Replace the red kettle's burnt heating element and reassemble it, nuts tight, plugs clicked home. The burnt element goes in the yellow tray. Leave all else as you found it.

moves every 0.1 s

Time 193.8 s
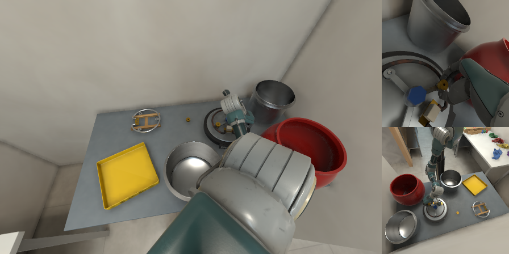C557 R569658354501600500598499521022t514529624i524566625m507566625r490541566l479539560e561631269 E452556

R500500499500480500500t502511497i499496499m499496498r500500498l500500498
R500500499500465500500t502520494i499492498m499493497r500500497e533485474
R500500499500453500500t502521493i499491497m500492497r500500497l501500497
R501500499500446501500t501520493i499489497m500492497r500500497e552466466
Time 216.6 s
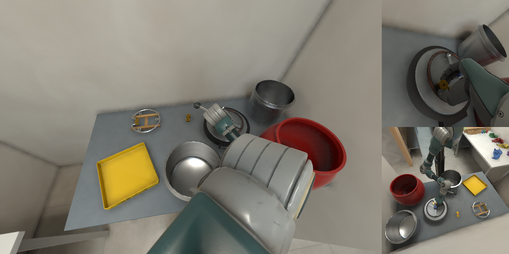C557 R539659356500600500562500579018t515530623i524564624m507563624r490540559l479540554e572625269 E452556

R499499500500499500500r500501497l500501498
R498500500500497500500
R499500500500490500500
R499500500500480500500
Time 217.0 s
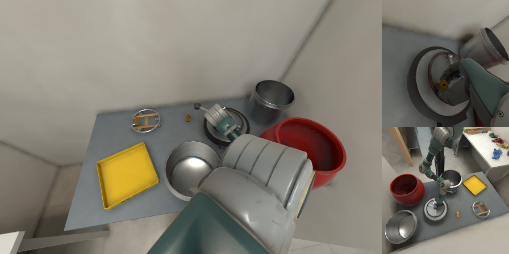C557 R539659356500600500557500582018t515530623i524564624m507563624r490541557l478541552e573624269 E452556

R500500500500462500500t504526490r500501499l500501499e542469493
R500500500500447500500
R500500499500440500500e561434506
R500500499500441501500i498486496m499487495r499502499
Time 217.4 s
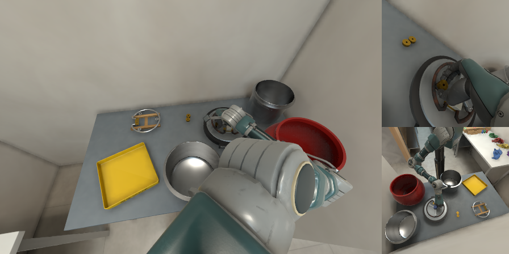C557 R539659356501600500485501599018t516530623i524564625m507562624r490542556l478542551e593606268 E452556

R499500499500451501500
R499500499500463501500
R499501499500469500500
R499501499500471500500e506458532
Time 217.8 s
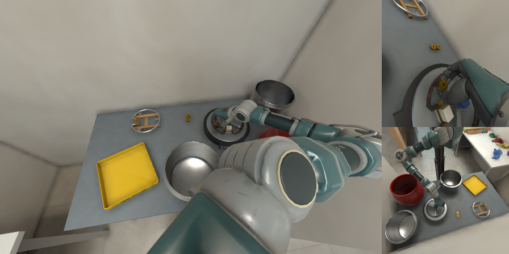C557 R539659356500600500436500577018t516530623i524564625m506562625r490543556l478542551e604581280 E452556

R499501499500471500500e500480521
R499501499500470500500e496505508
R499500499499469500500e492523502
R499500499499468500500e487535500
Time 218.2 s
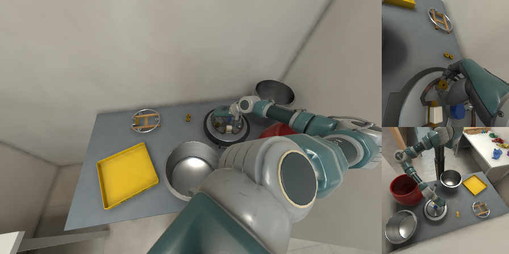C557 R539659356501600500410501544018t516530623i524564625m506562625r490543556l478542551e604579285 E452556

R499501499499459500500e481538509
R498500499500447500500t501525491m499488495
R498500499500439500500
R499500499500437500500
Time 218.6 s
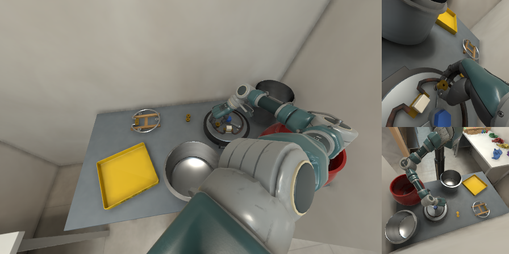C557 R539659356500600500404500472018t516530624i524564625m506561625r490543556l478542551e596588294 E452556

R499499500500438499500
R499499500500438499500t502525491m500490496
R500499500500441499500
R500499501500445499500t501524491i498487495
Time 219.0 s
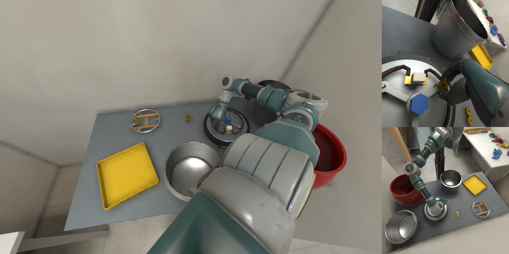C557 R538659356500600500457500410018t516530624i524564625m506561625r490543556l478542551e585583314 E452556

R500499501500446499500t501522492e473503524
R500499501500443499500m500490495
R500499501500450499500t501523492m500489495
R499499501501472499500t501524491i497484495m500487494
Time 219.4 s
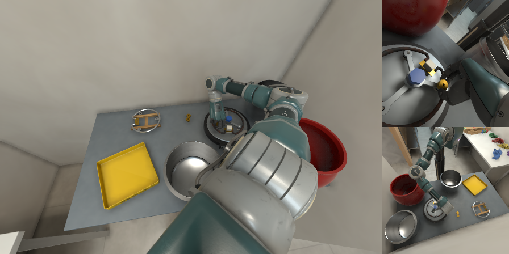C557 R538659356500600499526499403018t516531623i524565625m506563625r490543556l478542551e576584321 E452556

R500499501501491500500
Rt502524490
hold
Rt501514496i499491498m499492497
R500501499502501499500t500501500i500499500m500499500e500497501
